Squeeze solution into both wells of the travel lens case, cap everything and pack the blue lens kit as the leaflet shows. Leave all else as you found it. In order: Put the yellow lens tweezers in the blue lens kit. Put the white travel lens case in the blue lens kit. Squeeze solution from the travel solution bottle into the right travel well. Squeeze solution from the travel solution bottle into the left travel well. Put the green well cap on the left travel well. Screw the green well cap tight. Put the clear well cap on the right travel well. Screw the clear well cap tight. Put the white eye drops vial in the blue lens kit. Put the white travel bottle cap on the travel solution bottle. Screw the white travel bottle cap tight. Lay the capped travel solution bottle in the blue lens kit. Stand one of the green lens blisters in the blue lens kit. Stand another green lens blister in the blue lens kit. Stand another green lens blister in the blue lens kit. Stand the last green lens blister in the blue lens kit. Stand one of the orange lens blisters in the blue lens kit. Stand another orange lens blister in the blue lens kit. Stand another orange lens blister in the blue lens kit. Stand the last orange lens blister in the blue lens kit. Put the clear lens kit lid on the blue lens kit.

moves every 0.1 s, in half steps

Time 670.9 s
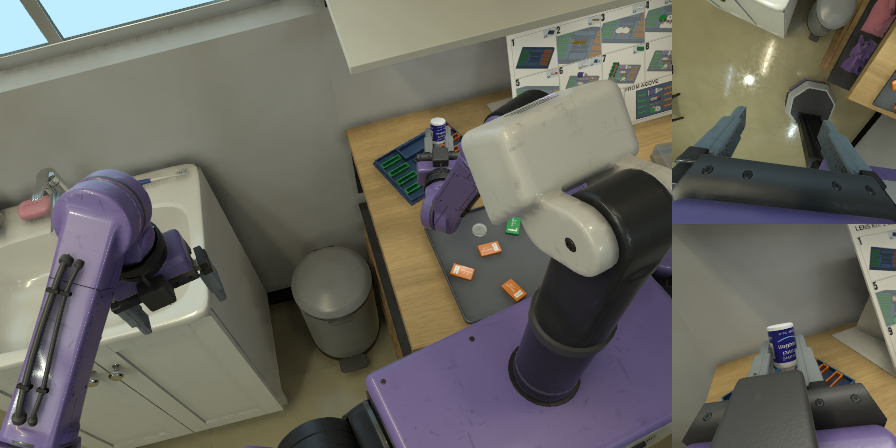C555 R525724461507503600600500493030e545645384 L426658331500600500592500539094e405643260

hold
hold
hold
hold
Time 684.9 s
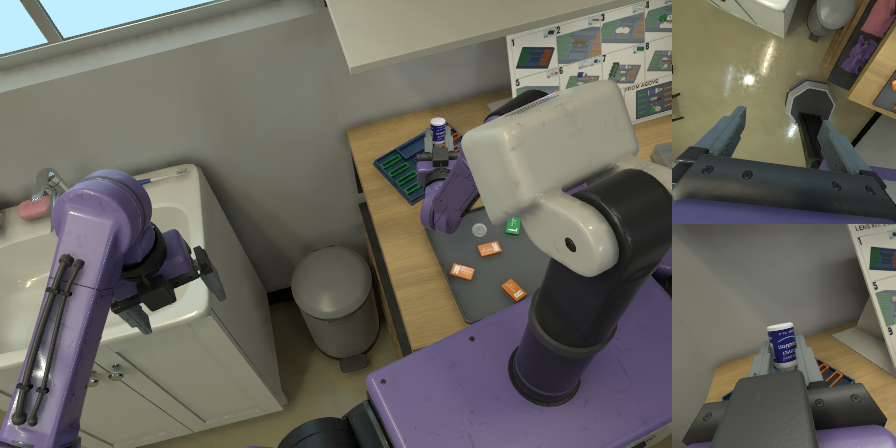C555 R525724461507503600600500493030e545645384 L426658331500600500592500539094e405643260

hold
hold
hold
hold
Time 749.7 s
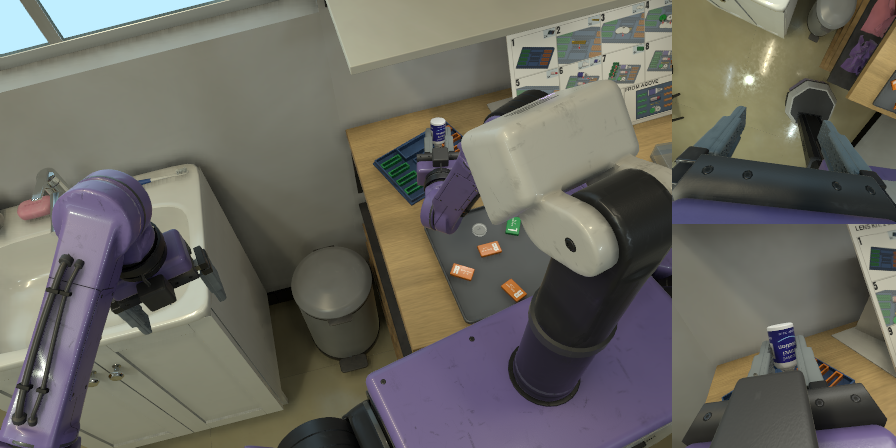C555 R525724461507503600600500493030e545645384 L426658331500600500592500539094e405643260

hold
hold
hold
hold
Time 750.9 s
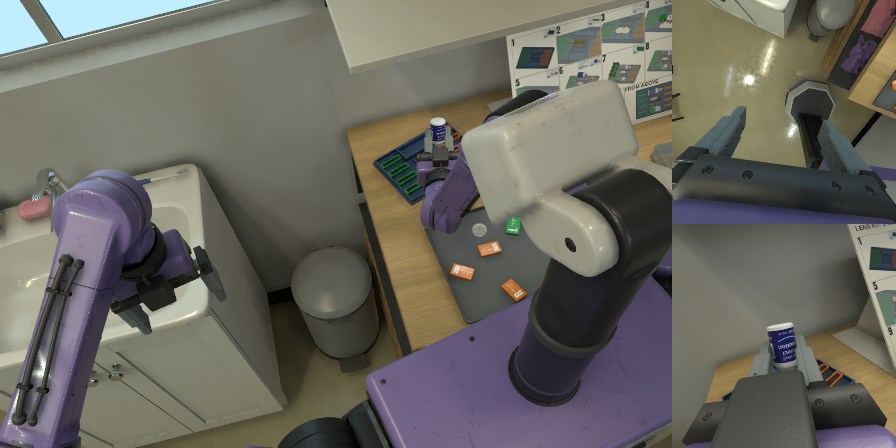C555 R525724461507503600600500493030e545645384 L426658331500600500592500539094e405643260

hold
hold
hold
hold
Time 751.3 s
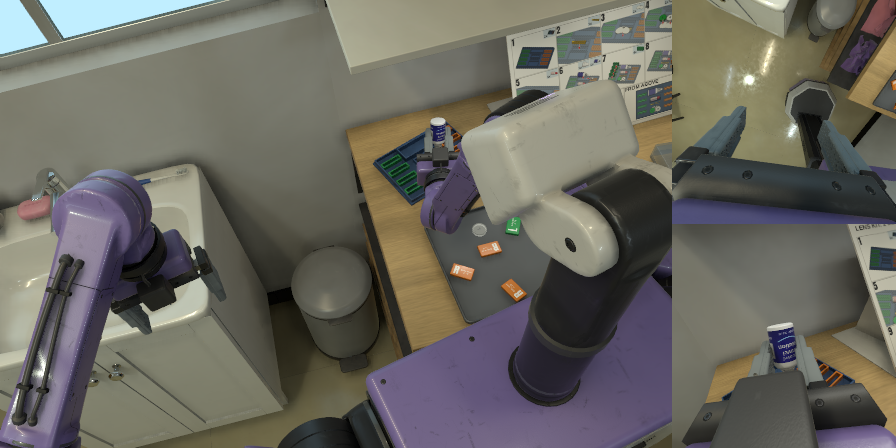C555 R525724461507503600600500493030e545645384 L426658331500600500592500539094e405643260

hold
hold
hold
hold
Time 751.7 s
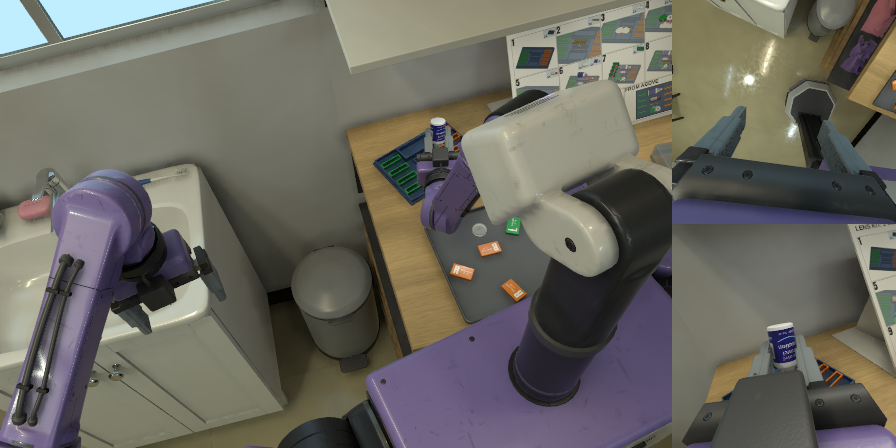C555 R525724461507503600600500493030e545645384 L426658331500600500592500539094e405643260

hold
hold
hold
hold
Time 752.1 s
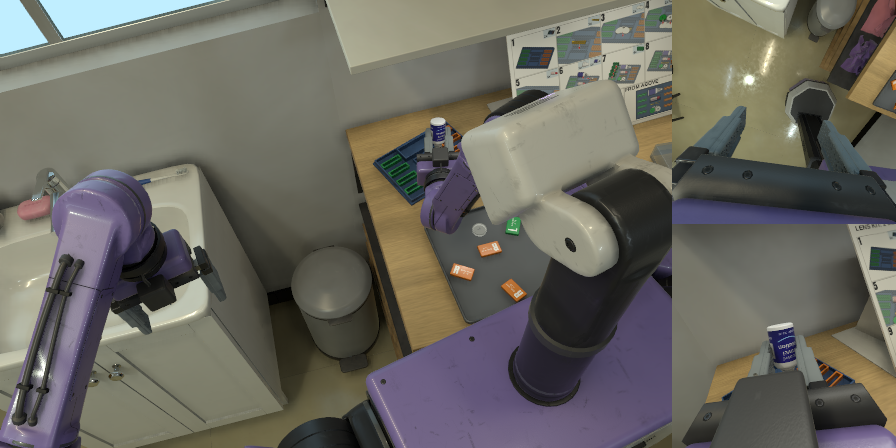C555 R525724461507503600600500493030e545645384 L426658331500600500592500539094e405643260

hold
hold
hold
hold
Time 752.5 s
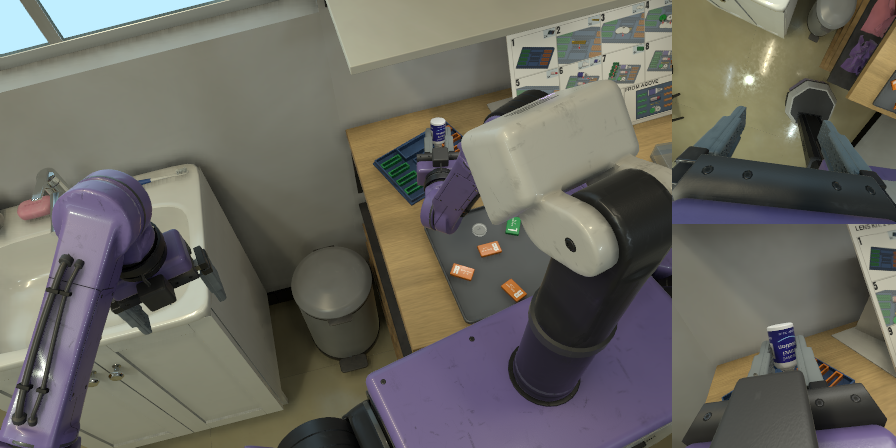C555 R525724461507503600600500493030e545645384 L426658331500600500592500539094e405643260

hold
hold
hold
hold
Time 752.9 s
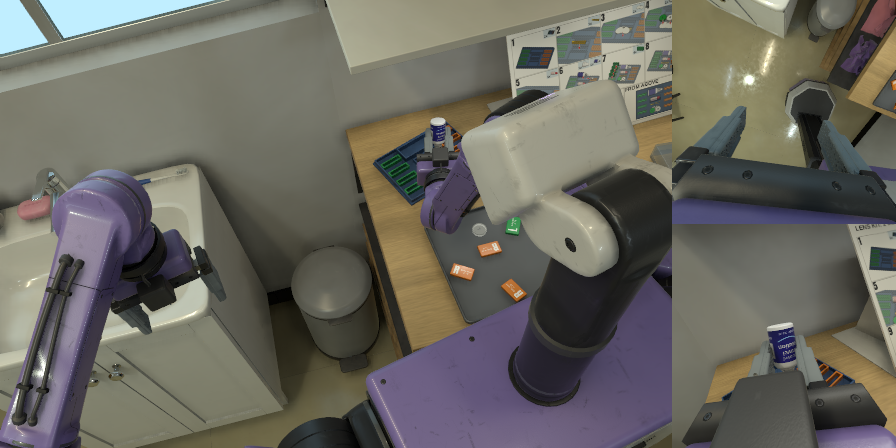C555 R525724461507503600600500493030e545645384 L426658331500600500592500539094e405643260

hold
hold
hold
hold
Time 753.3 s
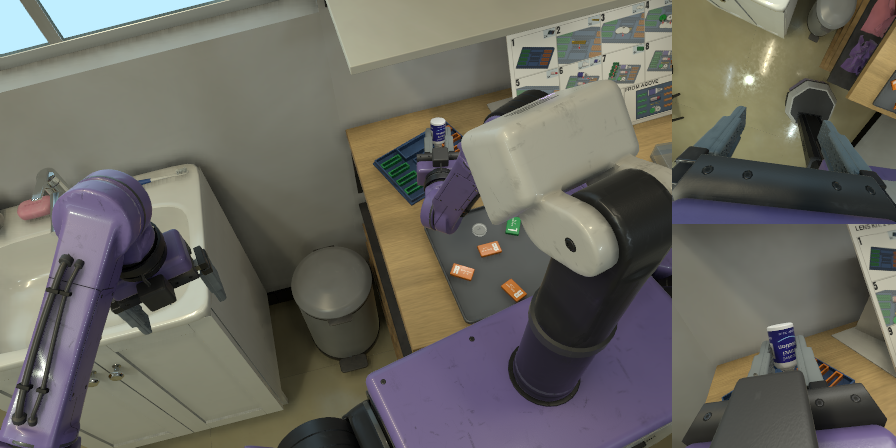C555 R525724461507503600600500493030e545645384 L426658331500600500592500539094e405643260

hold
hold
hold
hold
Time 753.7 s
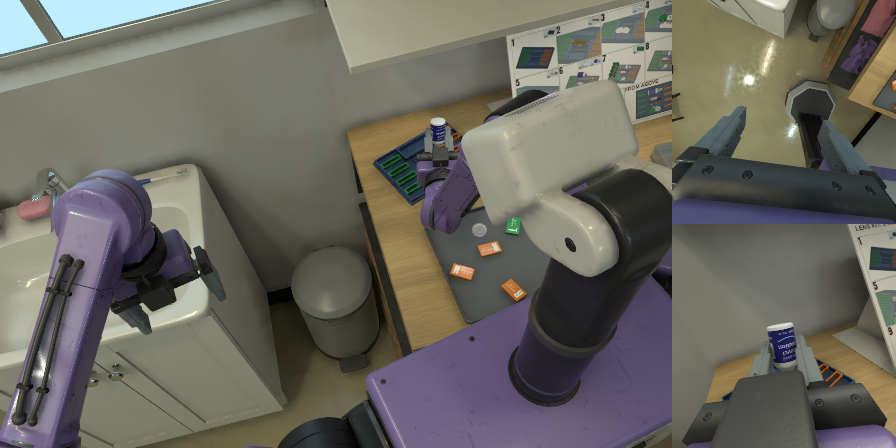C555 R525724461507503600600500493030e545645384 L426658331500600500592500539094e405643260

hold
hold
hold
hold
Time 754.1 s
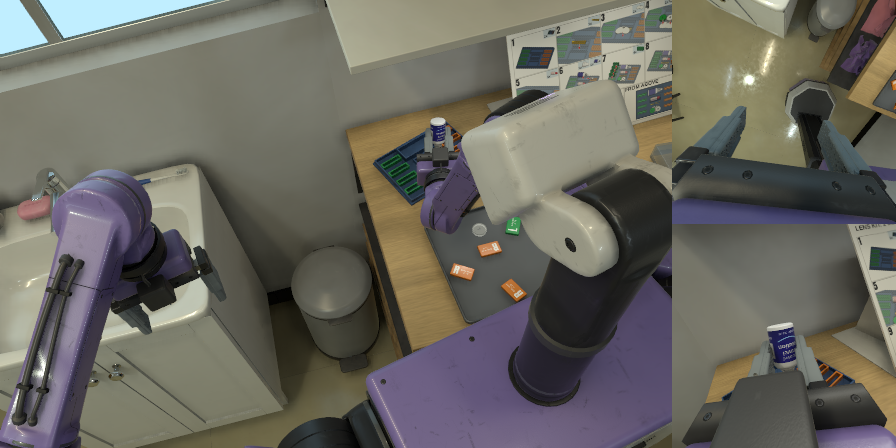C555 R525724461507503600600500493030e545645384 L426658331500600500592500539094e405643260

hold
hold
hold
hold
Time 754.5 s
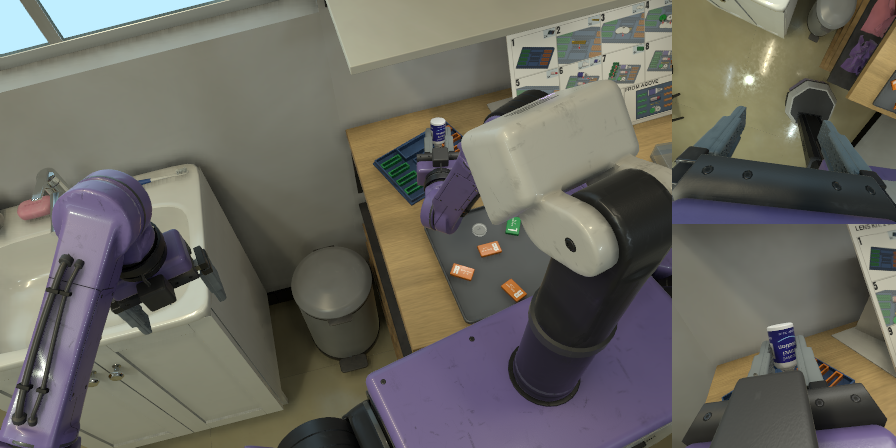C555 R525724461507503600600500493030e545645384 L426658331500600500592500539094e405643260

hold
hold
hold
hold
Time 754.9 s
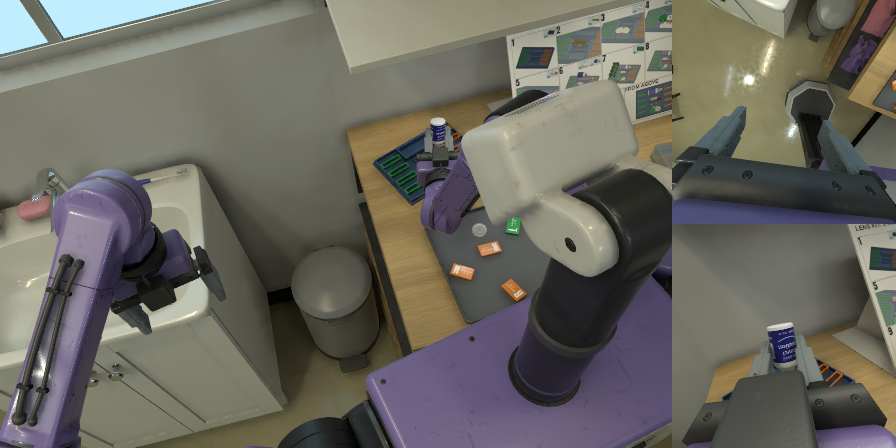C555 R525724461507503600600500493030e545645384 L426658331500600500592500539094e405643260

hold
hold
hold
hold
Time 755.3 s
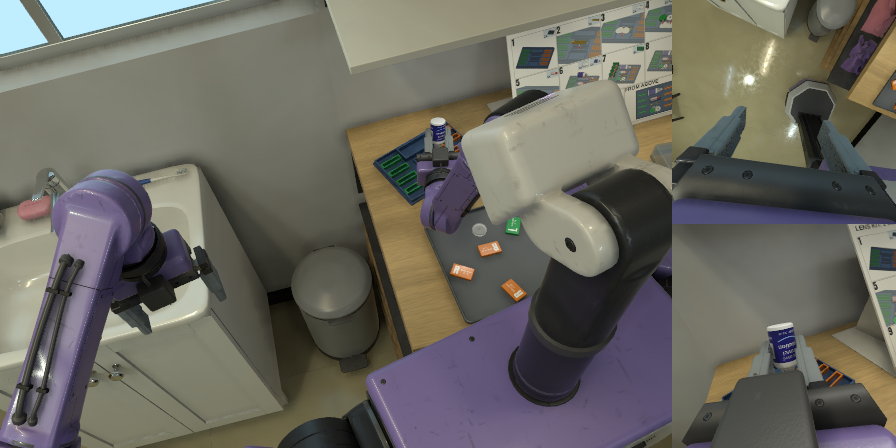C555 R525724461507503600600500493030e545645384 L426658331500600500592500539094e405643260

hold
hold
hold
hold
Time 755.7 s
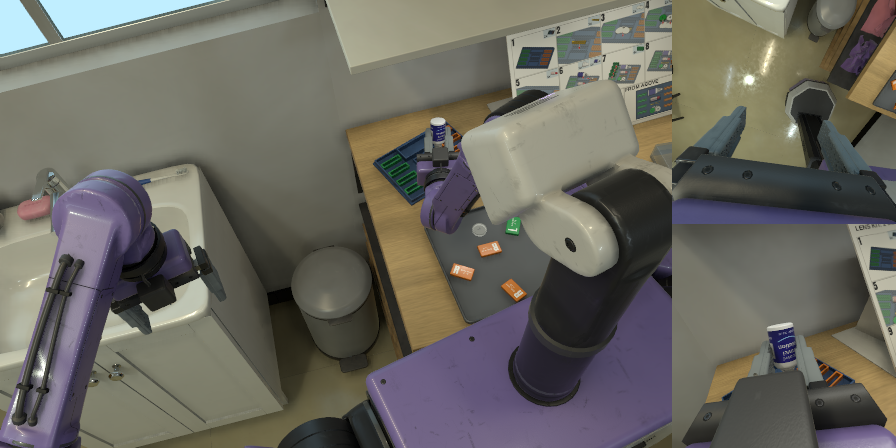C555 R525724461507503600600500493030e545645384 L426658331500600500592500539094e405643260

hold
hold
hold
hold
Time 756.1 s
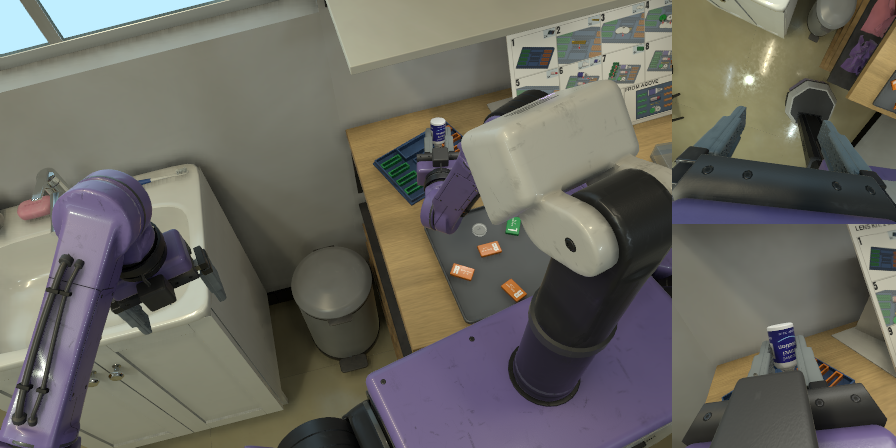C555 R525724461507503600600500493030e545645384 L426658331500600500592500539094e405643260

hold
hold
hold
hold
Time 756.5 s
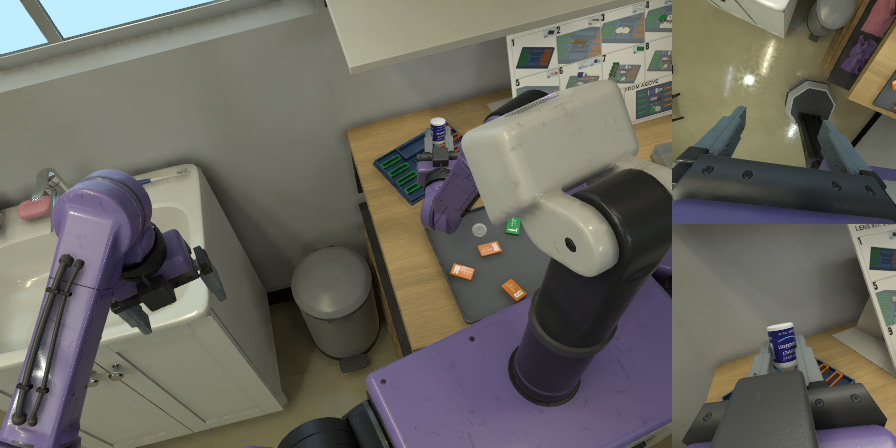C555 R525724461507503600600500493030e545645384 L426658331500600500592500539094e405643260

hold
hold
hold
hold
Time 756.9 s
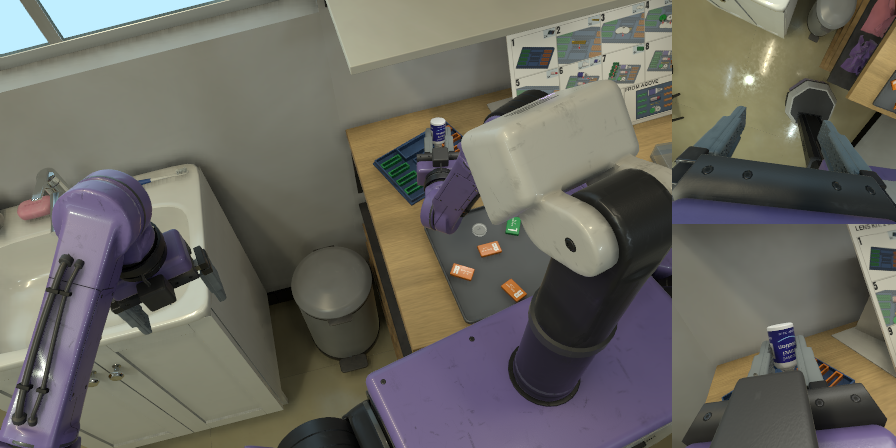C555 R525724461507503600600500493030e545645384 L426658331500600500592500539094e405643260

hold
hold
hold
hold
